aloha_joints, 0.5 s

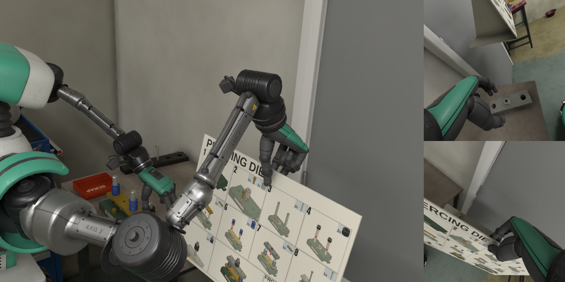R joints 112 75 -63 90 87 -106 12, 443 -439 404, -18 -1 -98, 98 2 -18, 0, tips 16 39 124, 25 50 126, 7 51 124, -10 43 56, -22 42 51. L joints 107 39 -115 114 82 -29 20, 429 -26 97, -4 -11 -99, -48 87 -7, 55, tips 15 -12 125, 24 -82 125, 6 -82 126, -10 -41 66, -21 -39 59. Torso joints 258. Base. Camera -213 -1112 907, 55 73 -42, 81 -58 4
[1.872, 0.674, -2.000, 1.996, 1.431, -0.513, 0.356, 0.57, 0.015, -0.012, 0.125, 0.024, -0.082, 0.125, 0.006, -0.082, 0.126, -0.010, -0.041, 0.066, -0.021, -0.039, 0.059, 1.950, 1.317, -1.108, 1.568, 1.522, -1.845, 0.210, 0.00, 0.016, 0.039, 0.124, 0.025, 0.050, 0.126, 0.007, 0.051, 0.124, -0.010, 0.043, 0.056, -0.022, 0.042, 0.051, 0.258, 0.000, 0.000, 0.000]

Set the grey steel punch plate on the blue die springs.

[1.786, 0.520, -1.996, 1.852, 1.528, -0.514, 0.038, 0.57, 0.015, -0.012, 0.124, 0.024, -0.082, 0.125, 0.006, -0.082, 0.125, -0.010, -0.041, 0.066, -0.021, -0.040, 0.059, 1.952, 1.315, -1.107, 1.565, 1.522, -1.849, 0.210, 0.00, 0.025, 0.075, 0.104, 0.017, 0.029, 0.115, 0.005, 0.037, 0.116, -0.011, 0.042, 0.056, -0.021, 0.041, 0.051, 0.258, 0.000, 0.000, 0.000]
